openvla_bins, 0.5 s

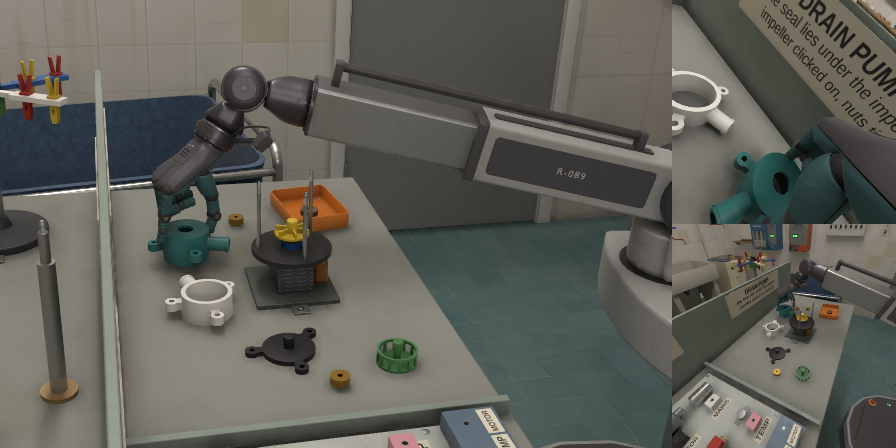R -229 9 1415, -3 91 42, -84 20 -51, 37, tips 15 7 122, 15 85 123, 7 32 76, -8 29 69, -16 30 59. Base. Camera 667, 4 -91 -42

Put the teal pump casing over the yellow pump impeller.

152 67 89 128 130 129 60 128 129 128 128 128 128 128 128 126 128 128 126 128 129 127 128 128 128
